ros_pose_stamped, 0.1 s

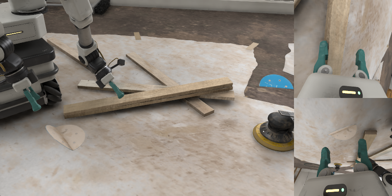R 348 63 153, 24 26 -93, -95 25 -17, 72. L 362 371 71, 65 30 -70, 74 -45 50, 72. Camera 1142 -80 655, -67 50 -56, 59 81 1
right_pose: {position: {x: 0.3484, y: 0.0633, z: 0.1525}, orientation: {x: -0.613, y: 0.769, z: 0.029, w: 0.178}}
right_gripper: {position: 0.0720}
left_pose: {position: {x: 0.3617, y: 0.3709, z: 0.0714}, orientation: {x: 0.761, y: 0.522, z: 0.380, w: 0.065}}
left_gripper: {position: 0.0720}

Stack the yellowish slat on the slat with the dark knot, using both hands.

right_pose: {position: {x: 0.3485, y: 0.0633, z: 0.1525}, orientation: {x: -0.613, y: 0.769, z: 0.029, w: 0.177}}
left_pose: {position: {x: 0.3586, y: 0.3726, z: 0.0687}, orientation: {x: 0.761, y: 0.522, z: 0.379, w: 0.065}}
